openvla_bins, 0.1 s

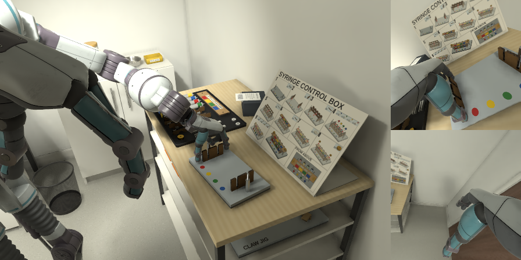R -131 40 313, 7 84 55, 99 2 -16, 119, tips 21 -14 152, 30 130 154, 6 130 155. L 64 80 1115, 10 84 53, -87 33 -36, 72, tips 21 5 153, 21 -121 155, 9 -55 98. Base. Camera 729, -7 -84 -54

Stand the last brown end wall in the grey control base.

128 128 128 128 128 128 255 128 128 128 128 128 128 128 128 128 128 128 128 128 128 128 155 128 128 128 128 128 128 128 128 128 128 128 128
